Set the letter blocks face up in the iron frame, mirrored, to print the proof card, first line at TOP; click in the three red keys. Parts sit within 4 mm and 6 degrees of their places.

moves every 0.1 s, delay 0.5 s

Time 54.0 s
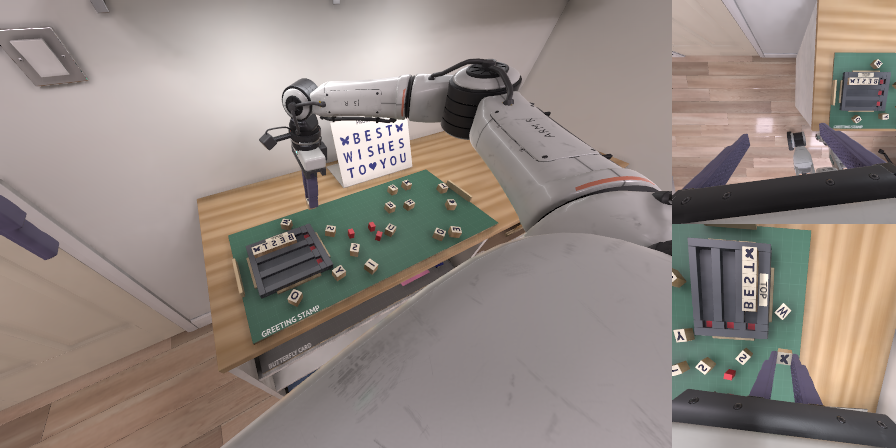C547 R481607365500600501461499592025e552530339 L406552277500600500581500558128e386503207

R498502496
hold
R500500500
hold
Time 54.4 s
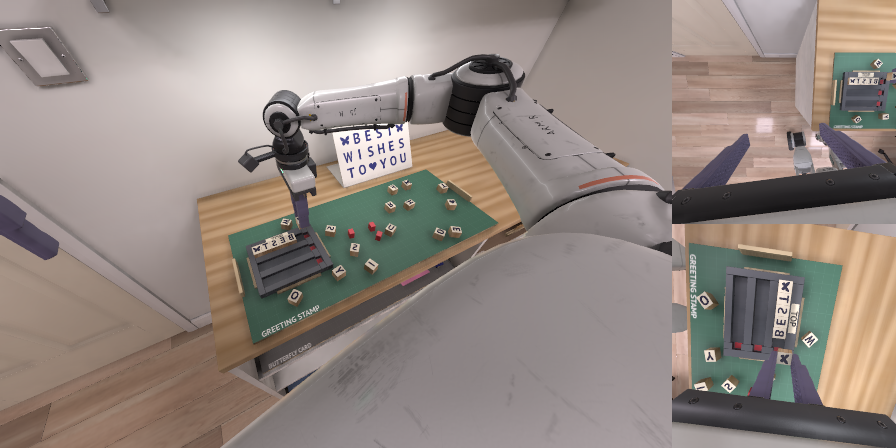C547 R477608348500600501456500590025e551530339 L406552277500600500581500558128e386503207

hold
hold
R500508500
R499515500500499500500
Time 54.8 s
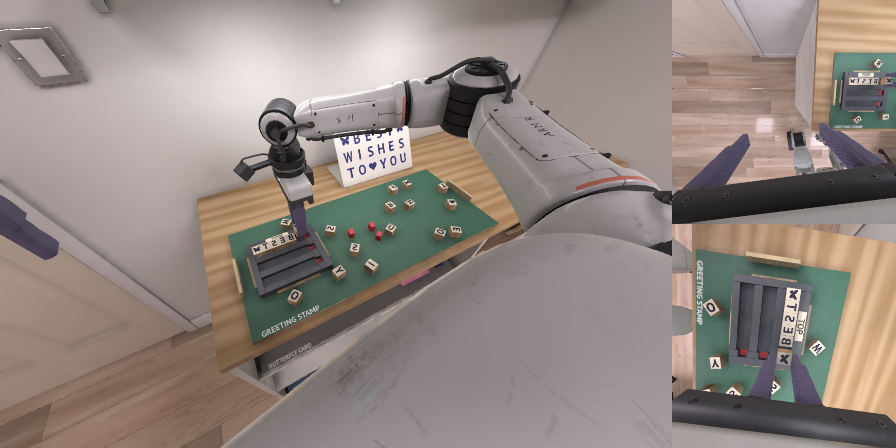C547 R477609346500600500455500590025e551530339 L406552277500600500581500558128e386503207

R499515500
R499511500e497501500
R499508499
R499505499500500500510
R499503500500500500507
hold
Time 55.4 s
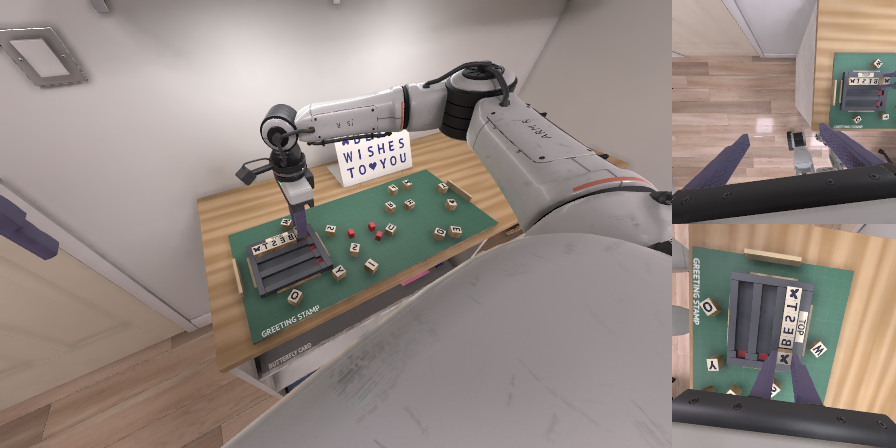C547 R476613346500600500455500589025e550533339 L406552277500600500581500558128e386503207

R500500500
hold
hold
hold
